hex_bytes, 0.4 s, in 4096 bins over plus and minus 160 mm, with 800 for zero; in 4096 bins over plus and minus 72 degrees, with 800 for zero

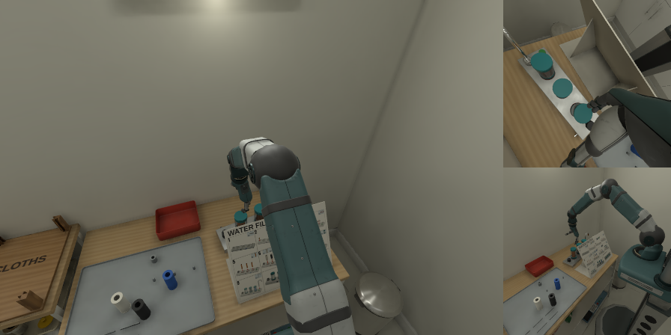R -53 699 676, -34 79 50, 45 61 -65, 96, tips 15 -12 123, 21 106 124, 4 106 125. Base. Camera 940, 0 62 78, 100 0 0

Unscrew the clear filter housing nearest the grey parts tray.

78C85F92C7ED81F830000800800800800800800800800800800800800
